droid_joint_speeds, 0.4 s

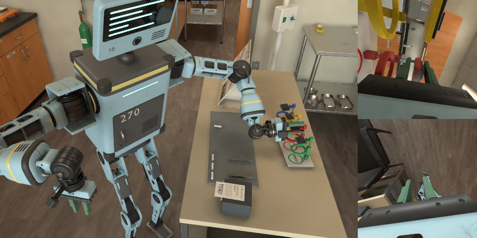R joints 111 84 -92 125 94 -96 -85, 334 -403 205, 0 -2 -100, -80 -59 1, 29. L joints 85 61 -116 88 -22 -87 42, 543 589 132, 66 74 14, -10 -10 99, 32. Torso joints 499. Base. Camera 968 -537 992, -60 52 -60, 66 75 -1

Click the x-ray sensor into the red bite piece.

[0.00, 0.00, 0.00, 0.00, 0.00, 0.00, 0.00, 0.74, 0.00, 0.00, 0.00, -0.01, 0.00, 0.00, 0.00, 1.00, 0.000, 0.000, 0.000, 0.000]
